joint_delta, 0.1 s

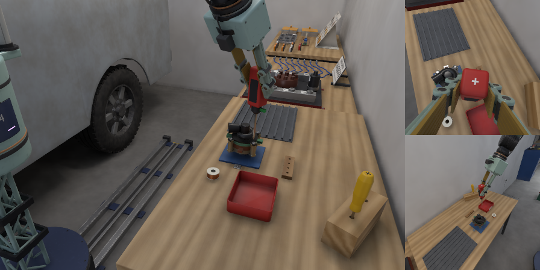R joints -5 42 104 62 28 -111, 883 221 297, 26 45 -86, 88 -47 2, 41. Torso joints 333. Base. Camera 985 -552 568, -28 83 -49, 94 33 2

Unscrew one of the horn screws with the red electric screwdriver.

R493489521501505500490 B500500500
